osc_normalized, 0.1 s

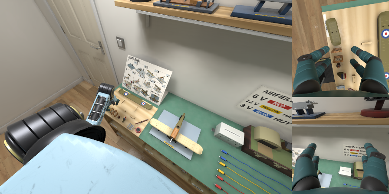R 444 -306 588, 94 18 -29, 17 -98 -5, 112, tips 19 -66 131, 19 66 131, -19 66 131, -19 -66 131. L 319 477 108, 5 26 -96, 99 -17 0, 51, tips 19 34 131, 19 -34 131, -19 -33 131, -19 34 131. Base. Head 33 52. Camera 115 40 729, 52 34 -79, 54 -84 0

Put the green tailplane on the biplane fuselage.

[0.000, 0.000, 0.000, 0.000, 0.000, 0.000, -1.00, 0.000, 0.000, 0.000, 0.000, 0.000, 0.000, 0.000, 0.000, 0.000, 0.000, 0.000, 0.000, -0.014, 0.093, -0.048, -0.074, 0.001, 0.063, 0.09, 0.000, 0.000, 0.000, 0.000, 0.000, 0.000, 0.000, 0.000, 0.000, 0.000, 0.000, 0.000, 0.000, 0.000, 0.000, 0.000, 0.000]
